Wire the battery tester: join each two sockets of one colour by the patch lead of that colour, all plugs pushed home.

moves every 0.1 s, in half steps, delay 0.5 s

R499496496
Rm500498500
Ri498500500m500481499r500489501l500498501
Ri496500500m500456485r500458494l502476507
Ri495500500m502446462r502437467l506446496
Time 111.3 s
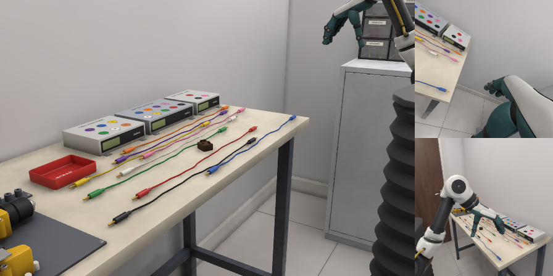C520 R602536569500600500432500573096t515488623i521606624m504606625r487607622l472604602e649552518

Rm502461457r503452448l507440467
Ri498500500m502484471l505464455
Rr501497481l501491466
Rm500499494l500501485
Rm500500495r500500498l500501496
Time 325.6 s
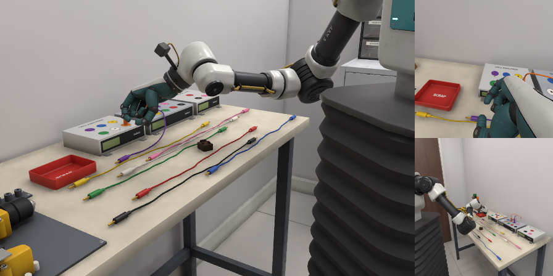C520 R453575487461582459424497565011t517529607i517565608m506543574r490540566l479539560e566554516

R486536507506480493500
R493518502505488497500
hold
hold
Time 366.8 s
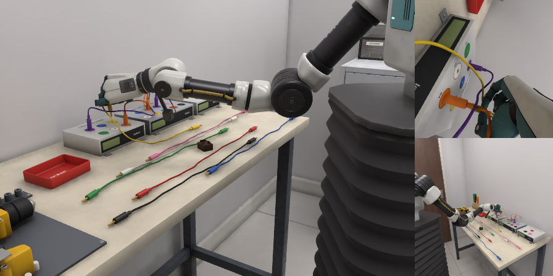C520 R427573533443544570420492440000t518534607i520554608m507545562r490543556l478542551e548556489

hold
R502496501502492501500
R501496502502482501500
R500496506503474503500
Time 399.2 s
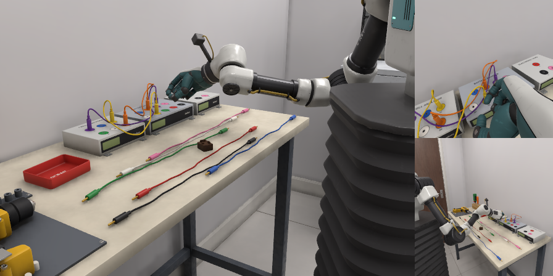C520 R471571535429568481470495595010t518529607i518565608m506544574r490540565l478540559e590561510

R483542407508464486500
R475538421508462486500
R470532440508462486500
R467522467508464486500
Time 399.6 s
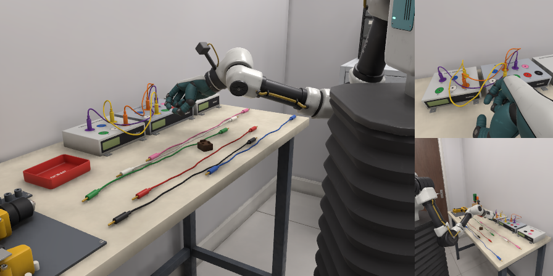C520 R473577513442575469447494585010t518529607i518565608m506544574r490540566l479539560e591567497

R469514485508466486500
R480504499504478491500
R492498500
R501496498500498500500
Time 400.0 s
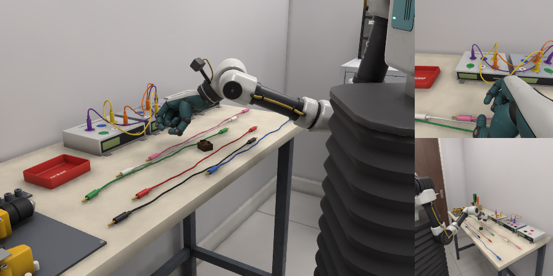C520 R471585495458582461428496569010t518529607i518565608m506544574r490540566l479539560e585571482

hold
R502496499
hold
R500506500
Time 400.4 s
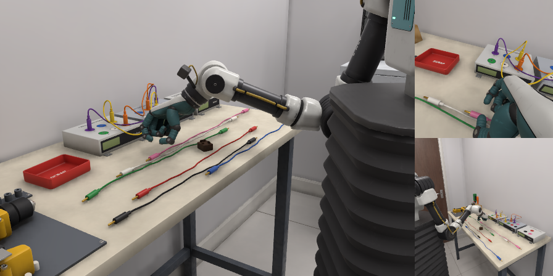C520 R465589491474587458414500552010t518529607i518565608m506544574r490540566l479539560e575569483

R498522499502502499500
R499532498502504499500
R499532498
R499526498
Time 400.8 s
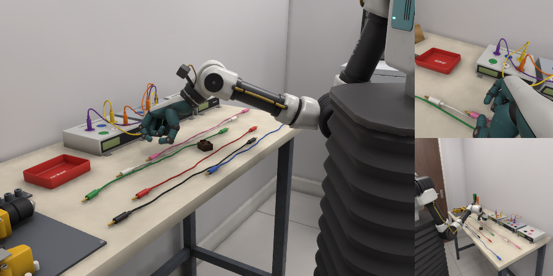C520 R465589490475587458414500551010t518529607i518565608m506544574r490540566l479539560e575569483

R498518499
R496510501
R491504504
R490500506
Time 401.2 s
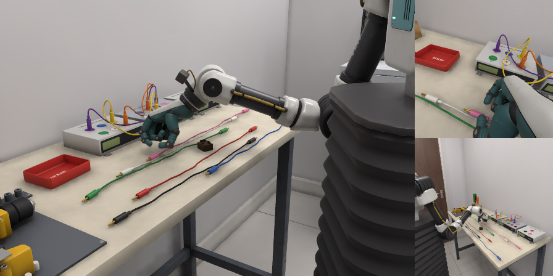C520 R465593491475588459415500552010t518529607i518565608m506544574r490540566l479539560e575569482

R491498504
R495502503
R498504499t500501500
R501504498
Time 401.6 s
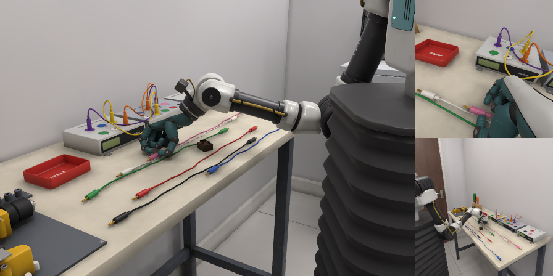C520 R464597491475588459415500552010t518529607i518565608m506544574r490540566l479539560e575569481

R501504498
Rt499501500
hold
hold
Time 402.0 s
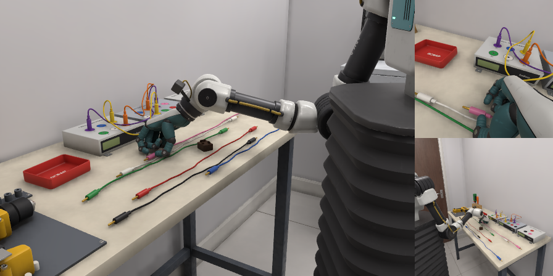C520 R462598492475588459415500552011t518529607i518565608m506544574r490540566l479539560e573569482

hold
hold
Rt498502500
hold
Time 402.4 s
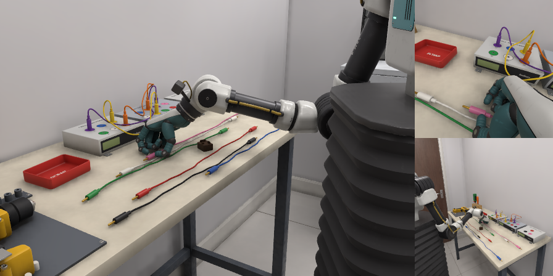C520 R463598492475588459415500552011t518529606i518565608m506544574r490540566l479539560e573569482

Rt499500500i500495500
R497504497
Ri500495500
R497504497i501495500
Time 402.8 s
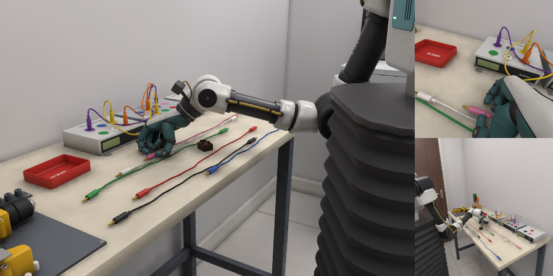C520 R463598492475588459415500552011t518529606i518565608m506544574r490540566l479539560e573569482

Ri501495500
Ri501495500
Ri500495500
Ri500495499
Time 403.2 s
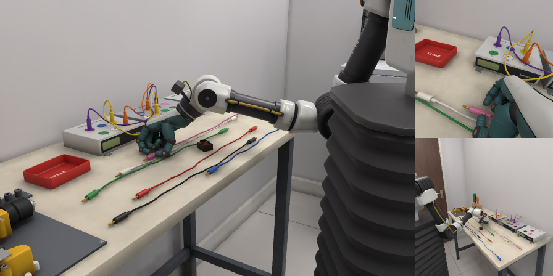C520 R462598492475588459415500552009t518529606i518561608m506544574r490540566l479539560e573569482

Ri501495499
Ri500500499
Rt500503500i501498499m500500499l500500499
Rt500505499i501496498m500500497r500500497l500500497
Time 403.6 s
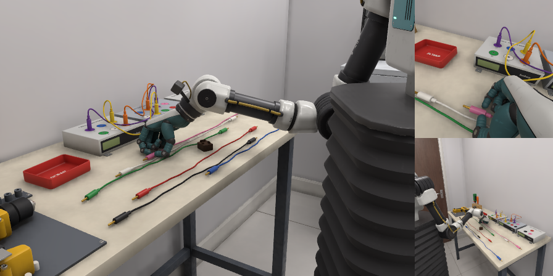C520 R462598492475588459415500552006t518529606i519555608m506544574r490540566l479539560e573569482

hold
Rm500500497r500500497l500500497
Rt499504498i500494497m500500497r500500497
Rm500500497l501501498
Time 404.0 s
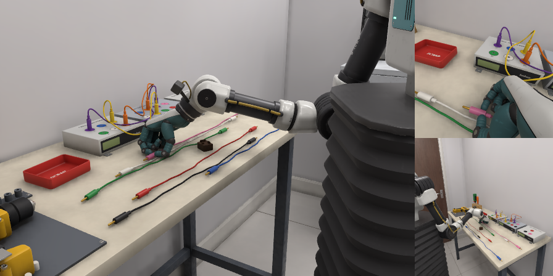C520 R462598492475588459415500552004t518528606i519551608m506544574r490540566l479539560e573569482

Rm500500497r500500497l501501498
hold
Rm500500497r500501498l500500498
hold
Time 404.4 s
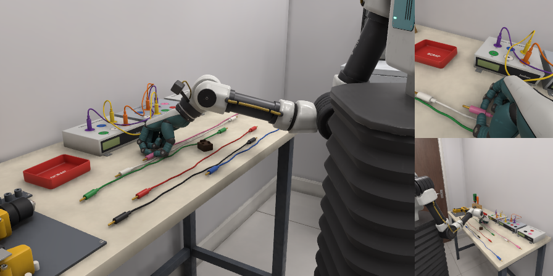C520 R462598492475588459415500552002t519531607i520552609m506544571r490540563l479540557e573569482

hold
Rm500501499r499501499l500501499
hold
hold
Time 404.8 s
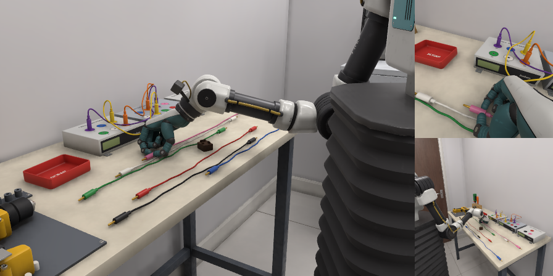C520 R462598492474587459415500552002t519531607i519553609m507544567r491540559l479541554e573569482

hold
hold
R498502499
R498498501
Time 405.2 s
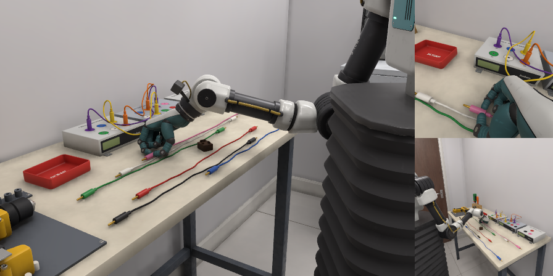C520 R462598492474587459415500552002t519531607i519553609m507544565r490541558l479541552e573569482

R491496504
R486494507
R481494509
R480494511501500502500t499502498i501494497m500500501r500500501l500499501
R482496512m500499502r500500502l500499502
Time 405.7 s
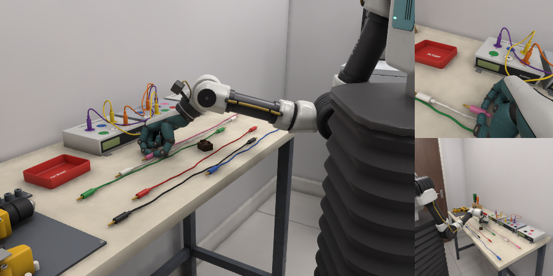C520 R462598492475587459415500552002t519531607i519553609m507545564r490542558l478541552e573569482

R487498509m500499503
hold
R498496499
hold
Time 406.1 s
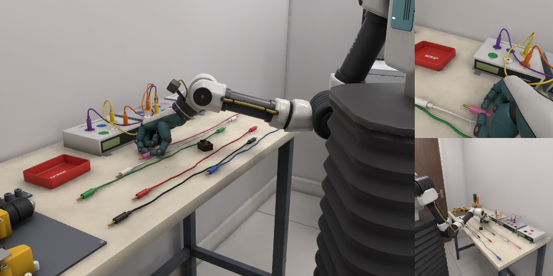C520 R459598494475588459415500552002t518532607i519553609m507545564r490542558l478541552e570568483

hold
hold
hold
R501498498
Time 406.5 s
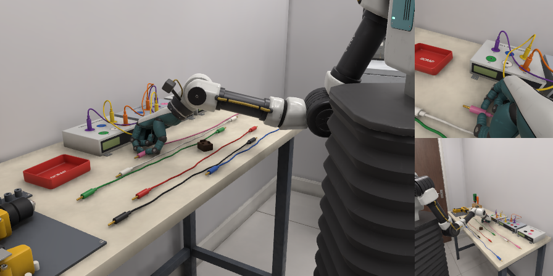C520 R457598496474588459415499552002t518532607i519553609m507544567r490542559l478540554e568567484

hold
hold
Rt500502499i501496498r500500501l501500501
Rt500501499i500498499r500500501l500500501
Rt500499500i500501500r500500499l500500499
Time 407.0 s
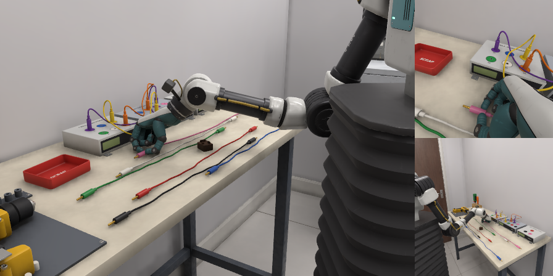C520 R456598496474588459415499553002t518532607i519553609m507544567r490542560l478540554e568567484

Rt500496500i500503500r500500499l500500499
Rt500494501i500505500
Rt500495500i499510499m500500502r500500502l501499502
Rt500501499i499507499m500500505r500500503l501498503
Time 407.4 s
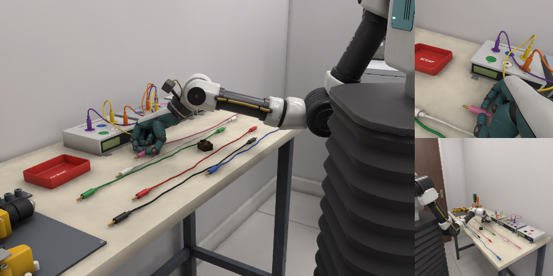C520 R456598496474588459415499552002t518532607i519553609m507544567r490542560l478540554e568567484

Rt500506499m500500505r500501503
Ri500500499m500500504r500500502l500499502
R501498496r500500502l500500502
hold
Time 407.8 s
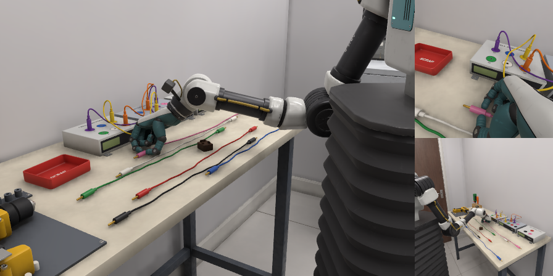C520 R456598496474588459415499552007t518528608i519556609m507544568r490542559l478540554e568567484

R501500498r500500502
R502502499r500499501l500501501
Rr500499501
Rr500499501
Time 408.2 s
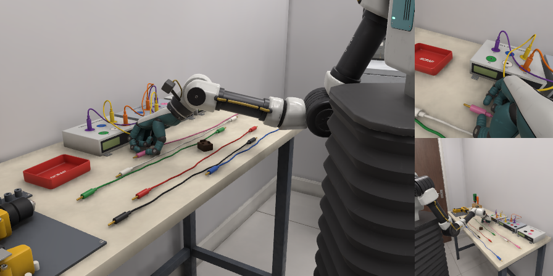C520 R456598496474588459415499552008t518531607i518563608m507544573r490542563l479538557e568567484

Rt499499500
hold
hold
R501498498t499504500i500495500
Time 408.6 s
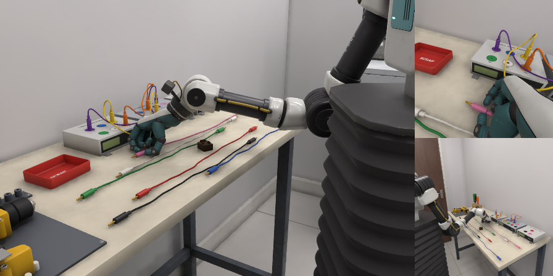C520 R456599496474588459415499552006t518532607i518562608m507544574r490541565l478539559e568567483

hold
Ri500495500
R501498498t500498500i500499500
Rt500500499i501498499m500500499r500500499l501500499
Rt500502498i501497498m500500497r500500497l501500497
Rt500504499
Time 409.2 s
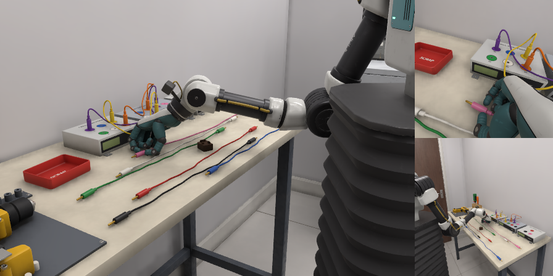C520 R456599496474588459415499553005t518533606i518561608m507544574r490540566l478539559e568567483

Ri500497499m500500497r500500497l501500497
Rt500502500i500498500m500500497r500500497
Rt500501500m500500497l500501498
Rr500501498
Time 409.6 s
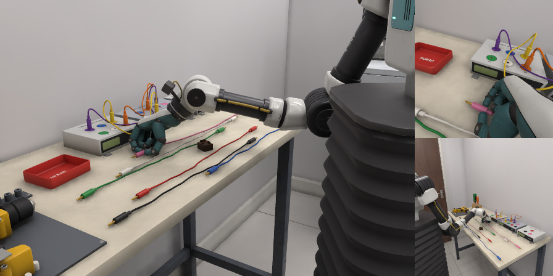C520 R456599496474588459415499553002t518534606i518558608m507544574r490540566l478539559e568567483

hold
Rr500501500
hold
hold
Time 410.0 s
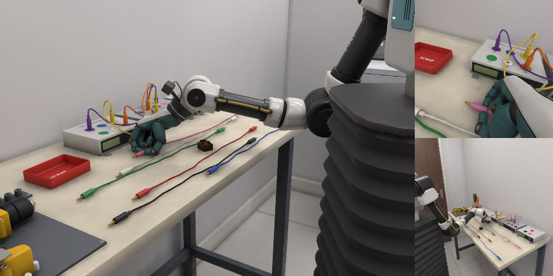C520 R456599496474588459415499553001t518535606i519558608m507544569r490540562l479539555e568567483

R506488508t500504498i500496498
R511478520502500499500t501506497i501495497m500501498r499501498l500500499
R517464536514498493500m500500497l500501498
R521452545528496487500t501506498i501494498m500500497r500501497
R526440559538496483500m500501498l500501498
R530434568538496483500t501506498i501494497m500501498r500501498
R531432577538496483500
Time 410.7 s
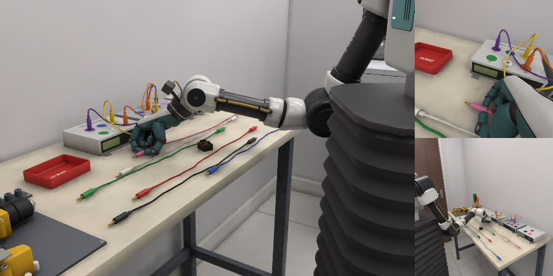C520 R457599496474588459415499552001t518534606i518557608m507544568r490541560l479540554e568567484

R532430581540496482500
R530432582540494482500
R529436584538494481500
R526438588538496483500
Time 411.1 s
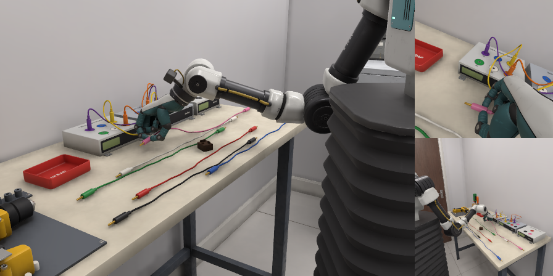C520 R461591505481594473414498551000t518535606i519557608m507544564r490542557l478542552e567565489

R524442587538496483500
R522448591540496484500
R520452594540494482500
R516460597540496482500
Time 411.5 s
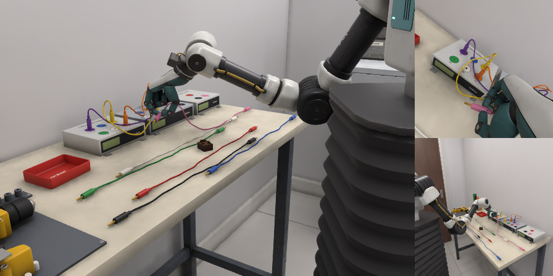C520 R467579522493600498412495547000t518535606i519557608m507545563r490543556l478542551e565562497

R509466598538496483500
R500480601538496483500t501507496i501493496
R491492603540496482500t501509496i502492495
R479514594540494482500t501510495i502491494
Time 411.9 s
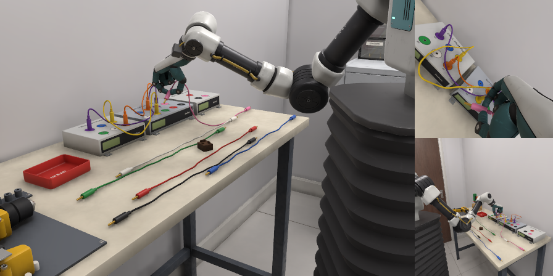C520 R472568541505597523410494543000t518535606i519557608m507545563r490543556l478542551e562557505

R468532581540494484500t501511495i502489494
R463544561540494484500t502513493i502488493
R464546542540496484500
R469542523540494484500
